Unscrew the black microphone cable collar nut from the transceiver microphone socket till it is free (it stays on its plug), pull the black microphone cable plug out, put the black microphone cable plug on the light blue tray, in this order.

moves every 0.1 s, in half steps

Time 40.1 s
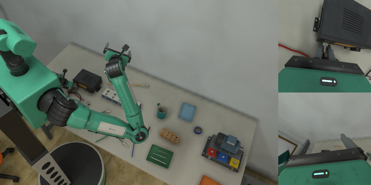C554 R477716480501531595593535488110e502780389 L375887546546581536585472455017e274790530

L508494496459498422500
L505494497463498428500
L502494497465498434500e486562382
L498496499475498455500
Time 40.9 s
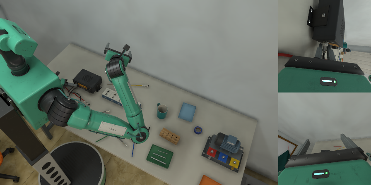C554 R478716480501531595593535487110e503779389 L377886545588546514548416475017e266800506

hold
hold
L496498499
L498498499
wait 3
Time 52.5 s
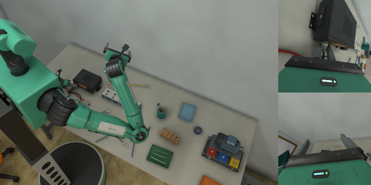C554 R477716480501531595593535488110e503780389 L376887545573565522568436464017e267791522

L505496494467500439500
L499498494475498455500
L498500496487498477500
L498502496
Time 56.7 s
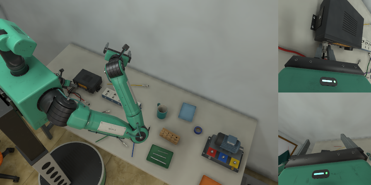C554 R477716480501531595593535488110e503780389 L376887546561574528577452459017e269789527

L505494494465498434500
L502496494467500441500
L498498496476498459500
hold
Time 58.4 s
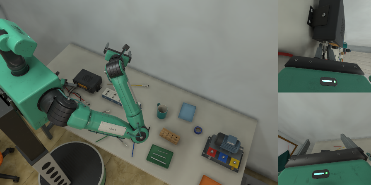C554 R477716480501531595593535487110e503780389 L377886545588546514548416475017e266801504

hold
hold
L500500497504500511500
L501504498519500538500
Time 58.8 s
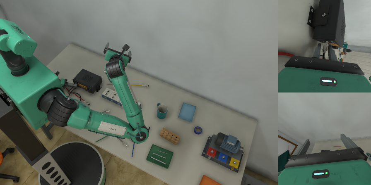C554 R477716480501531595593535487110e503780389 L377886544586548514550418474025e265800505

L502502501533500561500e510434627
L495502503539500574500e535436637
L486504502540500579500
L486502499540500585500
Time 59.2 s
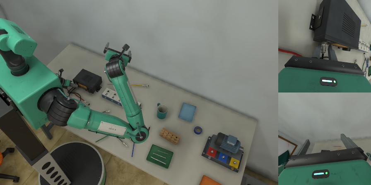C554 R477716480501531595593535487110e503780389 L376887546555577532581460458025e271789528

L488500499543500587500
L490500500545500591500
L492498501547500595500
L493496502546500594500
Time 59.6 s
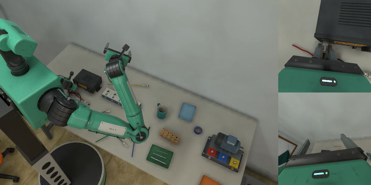C554 R477716480501531595593535487110e503779389 L373887547502581559584531456025e292800532

L496494502547498590500
L497494500539498576500
L500494497530498556485
L497496498517500534500
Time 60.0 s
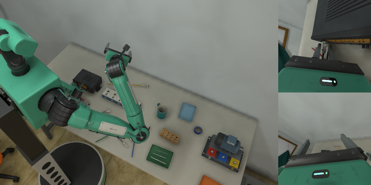C554 R478716480501531595593535487110e503779389 L373886548465551578553580472025e315810526

L497498498507500513500
hold
hold
L501504496491500485500
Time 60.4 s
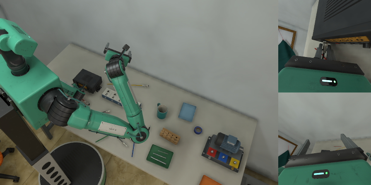C554 R477716480501531595593535487110e503779389 L373885548461546580548584475017e318811525

L504504495480500461500
L505508494466500436500
L506508492457500418500
L507506491453500410500
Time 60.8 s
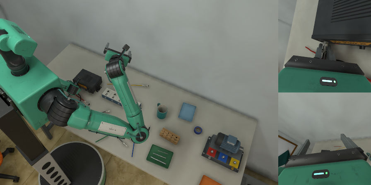C554 R477716480501531595593535488110e503780389 L373886547486573567576551460017e301805530

L509504492453500407500
L510502490452500409500
L510498490453498410500
L510496490457498416500
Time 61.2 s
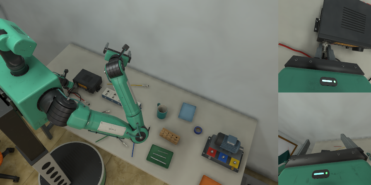C554 R477716480501531595593535488110e502780389 L375887546540583539586480454017e276790532

L509494492461498424500e432502437
L509494492463500430500e448536401
L506494492464500436500e470562373
L502496494466500443500e498568376
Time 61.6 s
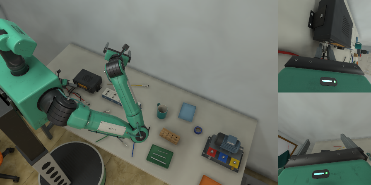C554 R477716480501531595593535487110e503780389 L376887545579559518561428467017e265795513

L499498494480498461500
L498500496492498484500
hold
hold
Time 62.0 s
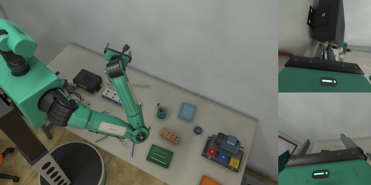C554 R478716480501531595593535487110e503780389 L377886545588546514548416474017e266802502

L498498499500500500500
hold
hold
hold
L498498499500500500510
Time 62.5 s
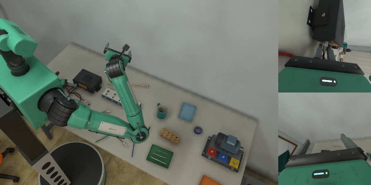C554 R477716480501531595593535487110e503780389 L377886545588546514548416474017e266802502

L498498499500500500508
hold
L498502499508500516500
L501504498519500540500
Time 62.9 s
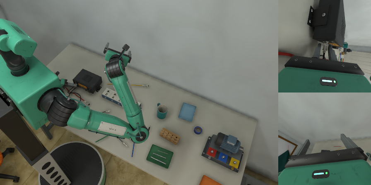C554 R477716480501531595593535487110e503780389 L377887544586549515551419473025e265800504

L500502500528498558500e511428638
L493502502535498566500e532436634
L486504502536500571500e549468594
L487502497536500577500e561504555
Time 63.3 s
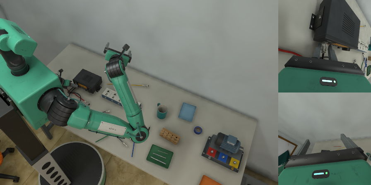C554 R477716481501531595593535487110e503780389 L376887546557576531580457458025e270789528

L488500499540500582500
L490498500543500587500
L493498502546500594500
L495498503547500595500
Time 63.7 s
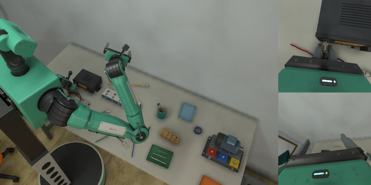C554 R477716480501531595593535487110e503779389 L373887547506582557586525455025e289799531

L496496502547500593500
L496494499543498582500
L498492499533498561500
L498494499522498540485
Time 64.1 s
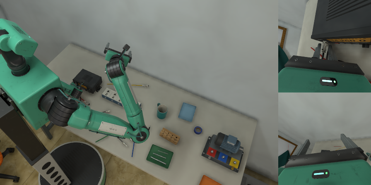C554 R478716480501531595593535487110e503779389 L373886547466553578555578471025e313811526

hold
L498500499501500506500
hold
L500504497495500491500
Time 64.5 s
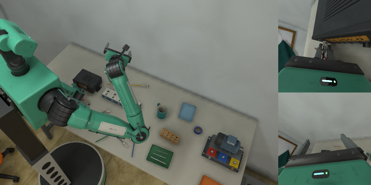C554 R477716480501531595593535487110e503779389 L373885548461546580548584475017e317812525

L501504496485500468500
L504506495470500444500
L505508494461500424500
L506506492455500411500
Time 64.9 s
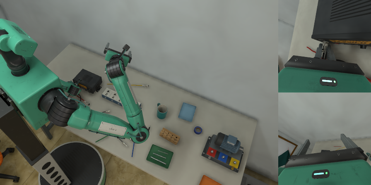C554 R477716480501531595593535488110e503780389 L373886547482570569573556462017e302806528

L509504492453500407500
L509502492452498409500
L509500492453498410500
L509498492455498411500
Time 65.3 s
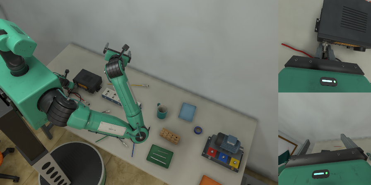C554 R477716480501531595593535488110e503780389 L375887546536584541587485453017e277791532

L511496493456498417500
L509496492458498424500
L506496492462498432500
L502496494467498439500e494566381
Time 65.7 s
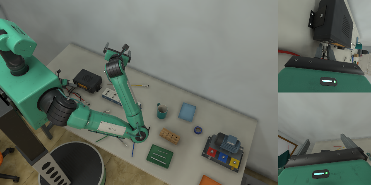C554 R477716480501531595593535488110e503780389 L376887545578559519562429467017e265795513

L499498494478498460500
hold
hold
hold
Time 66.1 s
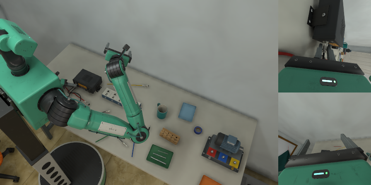C554 R478716480501531595593535487110e503780389 L377886545588546515548416475017e266800504

L498498499500500500500
hold
hold
hold
L497498498500500500510
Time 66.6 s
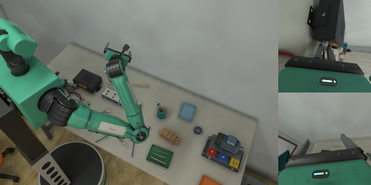C554 R477716480501531595593535487110e503780389 L377886545588546514548416475017e266800505

L497498498500500500508
hold
hold
L500500500502500507500
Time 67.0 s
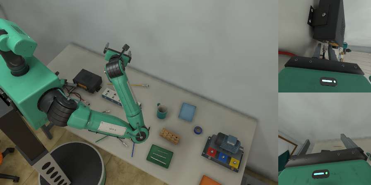C554 R477716480501531595593535487110e503780389 L376886544587547514549416475025e265800505

L500504500517500534500
L502502501532500560500
L496502502539500574500e532438634
L489502504540498579500e555462609
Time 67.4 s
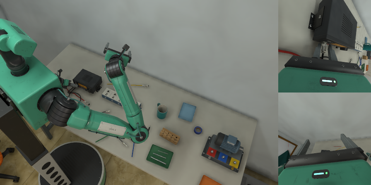C554 R477716480501531595593535487110e503780389 L376887546562573529577451460025e268791523

L486504499540500585500e572502567
L488500499543500587500
L488500499544500590500
L492498501546500594500
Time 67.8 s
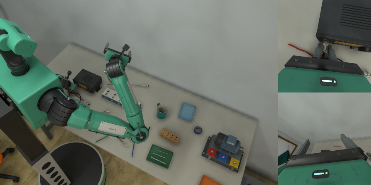C554 R477716480501531595593535487110e503779389 L373887547510583555587519455025e284796531

L493496502547500595500
L496494502545500591500
L497494500540498579500
L497496498530498559500
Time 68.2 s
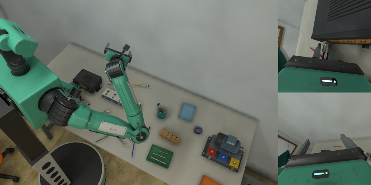C554 R478716480501531595593535487110e503779389 L373886548467555577557577470025e310809527

L498496496519500535485
L498498499508500516500
L498500499
hold
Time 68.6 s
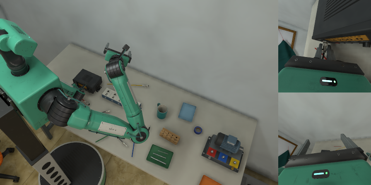C554 R477716480501531595593535487110e503779389 L373885547461546580548584475017e317812524

L500504497491500485500
L502504497481500462500
L504508495467500439500
L505508494459500420500
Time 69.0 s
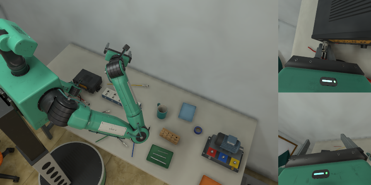C554 R477716480501531595593535488110e503780389 L373886547479568570571560463017e307808527

L508506493453500410500
L508504493453498407500
L509502492452498409500
L509500492453498410500
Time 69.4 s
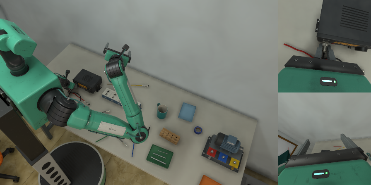C554 R477716480501531595593535488110e502780389 L374887546532584543588490453017e281794532

L509498492457498416500
L508496493459498422500
L508494493461498429500
L505496494465498434500
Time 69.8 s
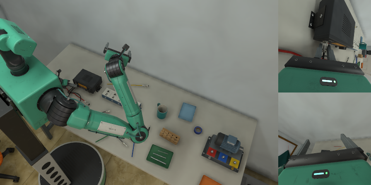C554 R477716480501531595593535488110e503780389 L376887545575563521566433465017e266791520

L502496494467498441500
L498498496477498462500
L497500498490498484500
L497502498
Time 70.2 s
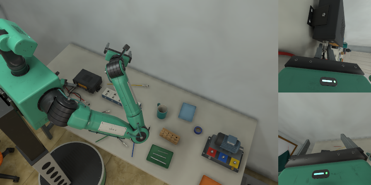C554 R478716480501531595593535487110e503779389 L377886544588546514548416475017e266801503

hold
L498498499500500500500
hold
hold
hold
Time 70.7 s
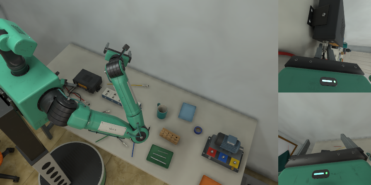C554 R477716480501531595593535487110e503780389 L377886544588546514548416475017e266801503

L496498499500500500510
L496498499500500500508
L498498499
L501502498508500516500
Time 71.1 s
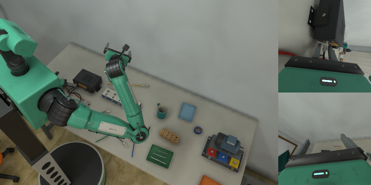C554 R477716480501531595593535487110e503779389 L376886544588546514548416475025e265801503

L502504497521500542500
L502502501532500560500e512430634
L495502503537498570500e536440632
L488502503538498575500e553468597
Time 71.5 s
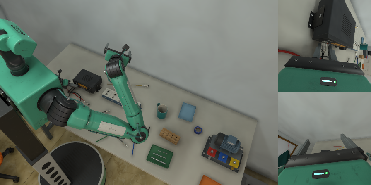C554 R477716480501531595593535487110e503780389 L377887545565571527575446461025e268790524

L487502497538500581500e568506559
L488500499540502585500
L490500500544502590500
L493500502547500593500
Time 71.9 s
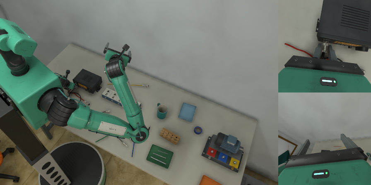C554 R477716480501531595593535487110e503779389 L374887546517584551588510453025e284796532

L495496503549498594500
L496494502547498590500
L497494500541498578500
L497494498530498559500
